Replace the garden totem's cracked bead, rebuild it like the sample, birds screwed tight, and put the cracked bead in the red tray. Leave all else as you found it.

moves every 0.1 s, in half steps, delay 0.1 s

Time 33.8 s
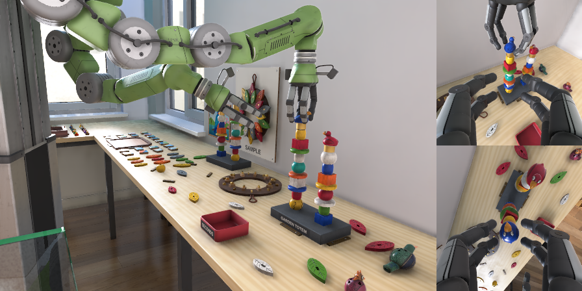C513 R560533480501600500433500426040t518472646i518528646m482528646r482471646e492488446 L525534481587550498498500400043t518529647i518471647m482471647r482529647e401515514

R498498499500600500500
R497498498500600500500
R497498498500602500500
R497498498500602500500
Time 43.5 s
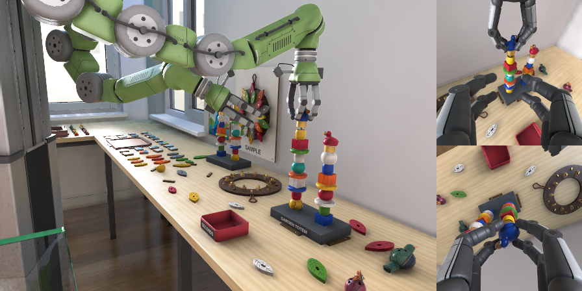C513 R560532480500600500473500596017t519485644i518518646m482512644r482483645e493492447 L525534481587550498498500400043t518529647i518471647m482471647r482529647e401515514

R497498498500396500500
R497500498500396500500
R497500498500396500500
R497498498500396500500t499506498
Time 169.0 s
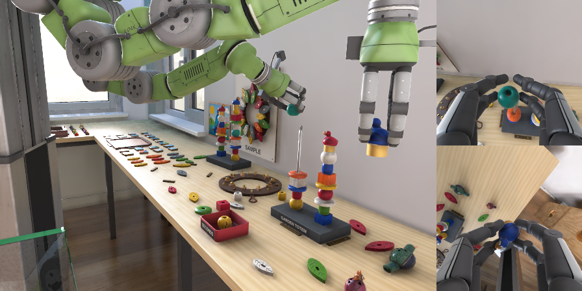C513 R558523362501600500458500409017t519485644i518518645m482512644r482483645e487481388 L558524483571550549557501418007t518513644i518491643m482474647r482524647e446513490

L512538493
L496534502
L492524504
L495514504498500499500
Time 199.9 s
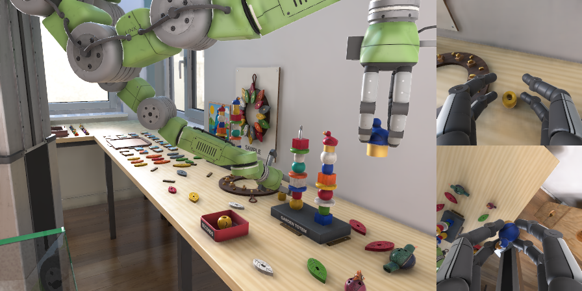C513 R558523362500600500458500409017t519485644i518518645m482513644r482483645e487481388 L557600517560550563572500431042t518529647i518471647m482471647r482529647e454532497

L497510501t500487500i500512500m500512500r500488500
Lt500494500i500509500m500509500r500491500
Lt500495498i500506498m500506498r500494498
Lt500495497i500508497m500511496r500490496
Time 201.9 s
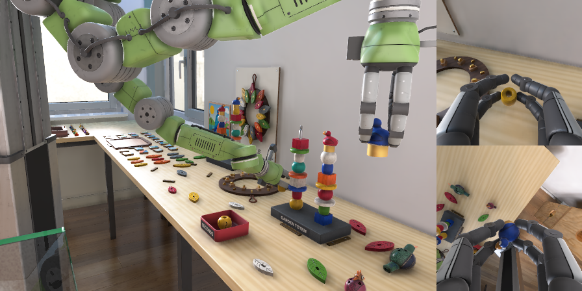C513 R558523362500600500458500409017t519485644i518518645m482513644r482483645e487481388 L557591516561550562571500430002t518510643i518492642m482480646r482520646e450533498

L485396480501506498500
L486396471501506498500
L486398467500506500500
L489400463500508500500
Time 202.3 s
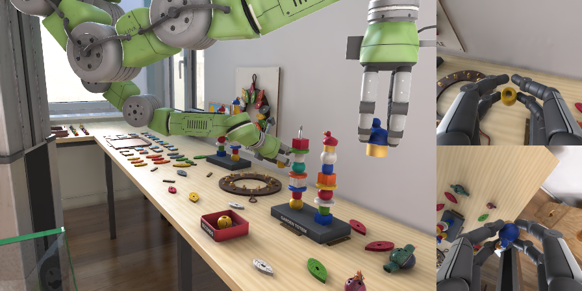C513 R557523362500600500458500409017t519485644i518518645m482513644r482483645e487481388 L554566510564550558567500426002t518510643i518492642m482480646r482520646e440530499

L490400462501508498500
L491400463501508498500
L491400463502508501500
L491400460502506501500
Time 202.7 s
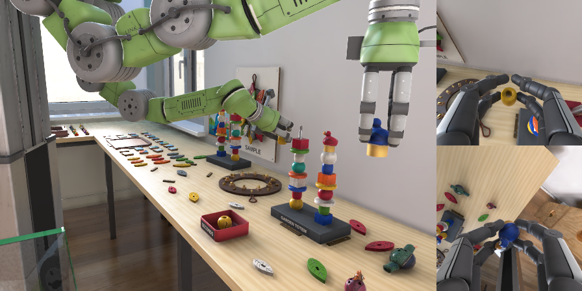C513 R558523362500600500458500409017t519485644i518518645m482513644r482483645e487481388 L552544501568550554562500421002t518510643i518492642m482480646r482520646e439525497

L495402458500506500500
L508410450498506499500
L522424442500506500500
L538464436500504500500
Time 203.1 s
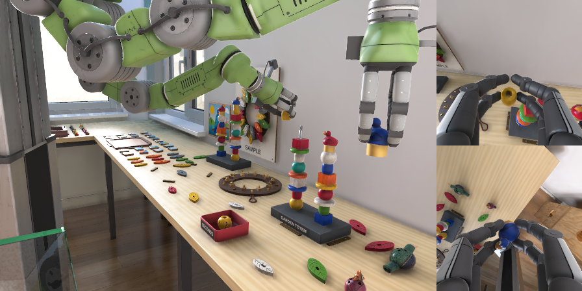C513 R557523362500600500458500409017t519485644i518518645m482513644r482483645e487481388 L553526491570550551558500419002t518510643i518492642m482480646r482520646e442520494

L548506440500504500500
L532530464
L510538490
L496536502
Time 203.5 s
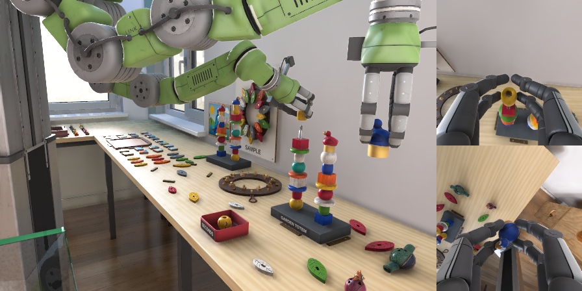C513 R558524362500600500458500409017t519485644i518518645m482513644r482483645e487481388 L561529480571550550557501418002t518510643i518492642m482480646r482520646e451516487

L495526504
hold
L499504502
hold
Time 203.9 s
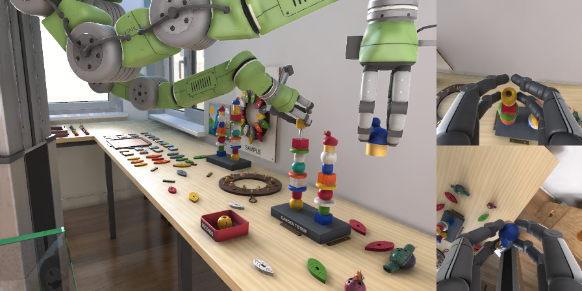C513 R557523363500600500458500409017t519485644i518518645m482513644r482483645e487481388 L561533481571550549557500418002t518510643i518492642m482480646r482520646e450517487

hold
L496498502
hold
Ri501482493m501495499r501515494
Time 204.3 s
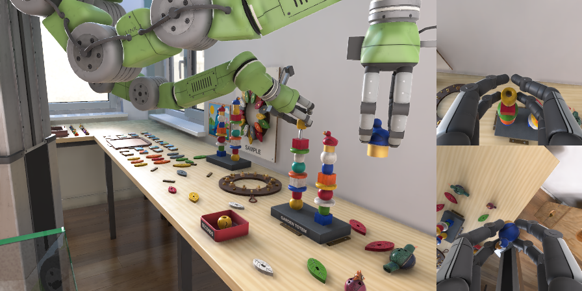C513 R558523362500600500458500409017t519485644i518518645m482513644r482483645e487481388 L561533480571550549557500418002t518510643i518492642m482480646r482520646e450517487

hold
hold
Ri501482493m501494498r501515494
hold
L496504502
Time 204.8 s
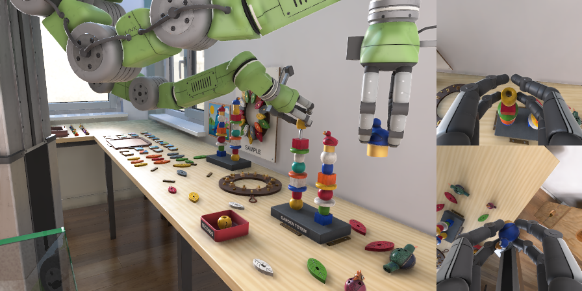C513 R558523362500600500458500409017t519485644i518518645m482513644r482483645e487481388 L561533480571550549557500418002t518510643i518492642m482480646r482520646e450517487

L496514502
L498522503
L498524503
L497524501t500502500i500498501m500511496r500489496
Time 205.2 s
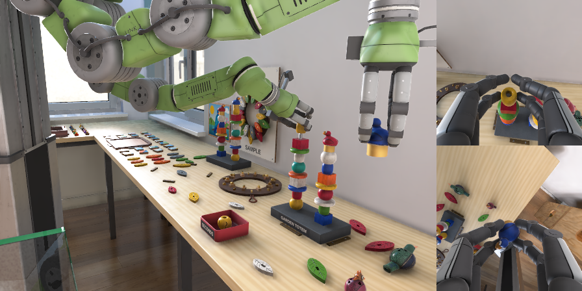C513 R558523362500600500458500409017t519485644i518518645m482513644r482483645e487481388 L561537481571550549557500418002t518510643i518492642m482480646r482520646e450519487

L497520501t500508502i500491503m500504498r500496498
L496510502t500515503i500483504m500495500r500506500
L496504502t500516502i500481503m500492500r500510500
Lt500511501m500491500r500510501
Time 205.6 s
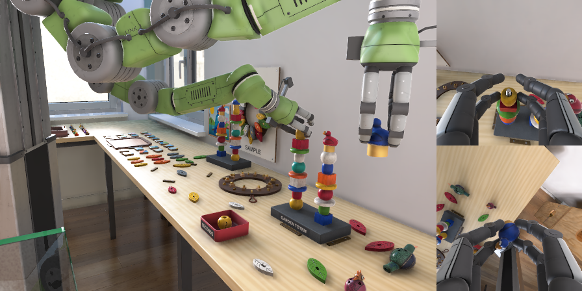C513 R558523362500600500458500409017t519485644i518518645m482513644r482483645e487481388 L561541481571550549557500418030t518524646i518478646m482476646r482524646e449520488

Li500493501m500494501r500506501
Lm500498500r500502500
R498496511500502500500 L491496499
R496496527500504500500 L481494489
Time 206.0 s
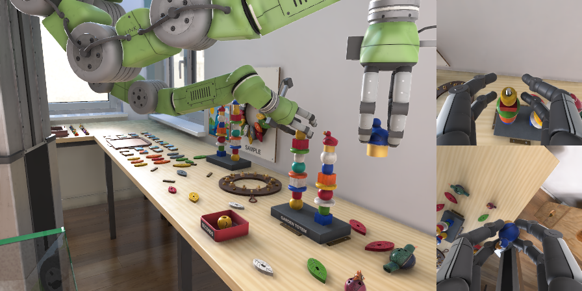C513 R558523363500600500458500409017t519485644i518518645m482513644r482483645e487481388 L560541480571550549557500418042t518529646i518471647m482471647r482529646e449520488

R497496551500508500500 L465492481500504500500
R496496577500514500500 L444488476500510500500
R497494594500518500500 L436488481498518499500
R497494601500520500500 L437490496498526499500
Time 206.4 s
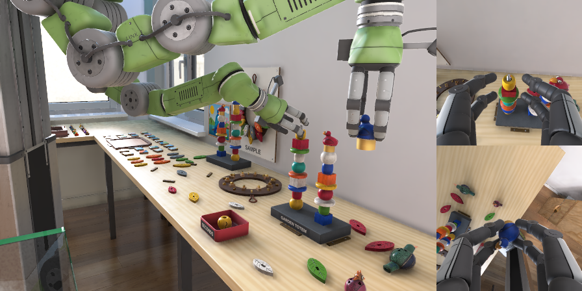C513 R558523378500600500449500414017t519485644i518518645m482513644r482483645e485483396 L550539475575550543550500413042t518529646i518471647m482471646r482529646e440523490

R500496604500524500500 L442490507500532500500
R500498604500526500500e501502549 L448490513502532501500e463512526
R500498604500526500500e499496548 L453492516500532500500
R501496602502528501500t499506498i501482493m501494498r501515494e502496547 L452494518499534497500
